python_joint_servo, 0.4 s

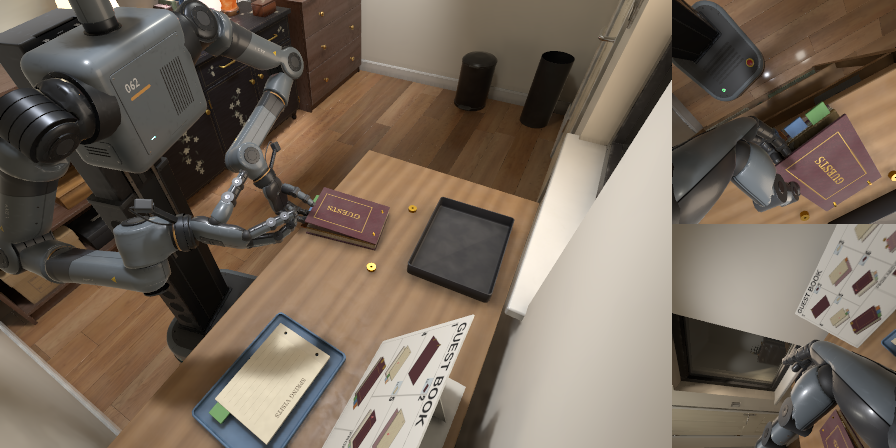R joints -33 22 8 134 -89 34 -128, 429 -171 364, 41 89 21, 87 -31 -38, 96, tips 17 -13 122, 29 106 123, 6 107 125, -18 107 121. L joints 32 52 -99 127 -13 -77 -75, 382 90 69, 95 -7 -29, 29 0 96, 36, tips 17 -20 123, 26 -73 125, 6 -73 125, -13 -40 67. Torso joints 743. Camera 712 -590 812, -23 64 -73, 95 29 -5
right.servo_j([-0.573, 0.380, 0.135, 2.338, -1.556, 0.590, -2.227])
right.gripper.move(0.096)
right.move_thumb(0.017, -0.013, 0.122)
right.move_index(0.029, 0.106, 0.123)
right.move_middle(0.006, 0.107, 0.125)
right.move_ring(-0.018, 0.107, 0.121)
left.servo_j([0.565, 0.900, -1.731, 2.225, -0.221, -1.350, -1.307])
left.gripper.move(0.036)
left.move_thumb(0.017, -0.020, 0.123)
left.move_index(0.026, -0.073, 0.125)
left.move_middle(0.006, -0.073, 0.125)
left.move_ring(-0.013, -0.040, 0.067)
torso.move(0.743)

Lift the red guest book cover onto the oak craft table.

right.servo_j([-0.572, 0.380, 0.135, 2.336, -1.556, 0.590, -2.226])
left.servo_j([0.538, 0.889, -1.758, 2.188, -0.392, -1.367, -1.250])
left.move_index(0.026, -0.074, 0.125)
left.move_middle(0.006, -0.072, 0.125)
